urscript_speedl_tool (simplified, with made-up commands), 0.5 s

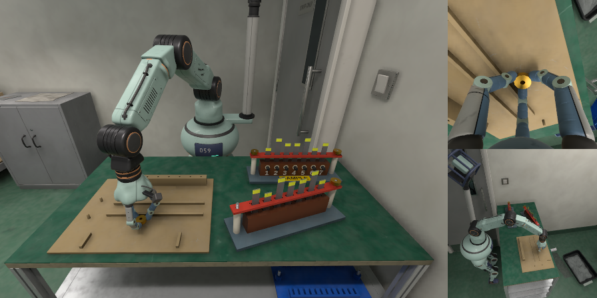R -241 461 435, 0 100 -1, -86 0 -51, 24, tips 0 -19 147, 18 11 146, -17 10 146. Base. Camera 493, 0 47 88, 100 0 0

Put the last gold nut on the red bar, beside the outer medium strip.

speedl(in_tool([0.001, 0.000, -0.031, 0.00, 0.00, 0.00]), a=5)
rq_move(240)
set_thumb([0.000, 0.000, 0.000])
set_index([0.000, 0.000, 0.000])
set_middle([0.000, 0.000, 0.000])
set_base([0.000, 0.000, 0.000])
